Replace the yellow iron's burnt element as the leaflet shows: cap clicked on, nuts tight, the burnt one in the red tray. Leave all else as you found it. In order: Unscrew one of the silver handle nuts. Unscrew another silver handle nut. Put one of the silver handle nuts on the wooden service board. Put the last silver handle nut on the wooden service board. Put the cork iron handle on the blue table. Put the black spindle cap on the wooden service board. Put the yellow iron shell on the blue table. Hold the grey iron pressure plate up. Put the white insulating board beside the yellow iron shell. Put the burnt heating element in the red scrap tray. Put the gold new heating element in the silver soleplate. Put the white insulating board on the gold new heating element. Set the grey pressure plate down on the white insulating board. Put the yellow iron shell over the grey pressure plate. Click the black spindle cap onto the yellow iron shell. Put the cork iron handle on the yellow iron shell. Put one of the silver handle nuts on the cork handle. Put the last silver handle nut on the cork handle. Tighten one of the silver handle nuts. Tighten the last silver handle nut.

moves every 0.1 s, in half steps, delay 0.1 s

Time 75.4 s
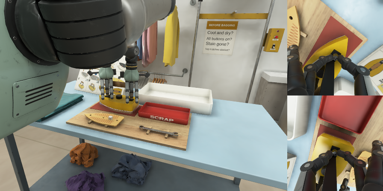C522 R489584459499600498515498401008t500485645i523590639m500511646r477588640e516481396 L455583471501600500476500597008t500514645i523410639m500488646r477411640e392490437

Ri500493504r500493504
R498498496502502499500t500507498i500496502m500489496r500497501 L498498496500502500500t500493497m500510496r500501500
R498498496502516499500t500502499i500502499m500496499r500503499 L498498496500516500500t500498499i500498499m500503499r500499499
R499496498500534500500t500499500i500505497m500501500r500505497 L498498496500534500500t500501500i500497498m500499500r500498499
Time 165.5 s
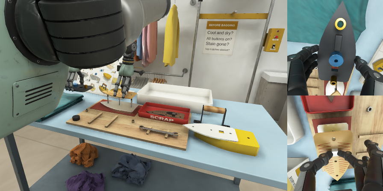C522 R481579462490599496469493405009t500486644i523578645m500512646r477578645e513482397 L407579482501600496531504595089t500556645i523454646m500450646r477448647e356480436

hold
R502500495
R503502492
R503506492
R504508494
R502512495
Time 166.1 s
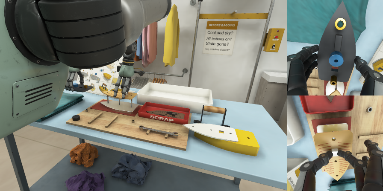C522 R481580462490599496469493405009t500486644i523578645m500512646r477578645e514482397 L407579482501600496531504595089t500556645i523454646m500450646r477448647e356480436

R502510495
R500506496
hold
hold
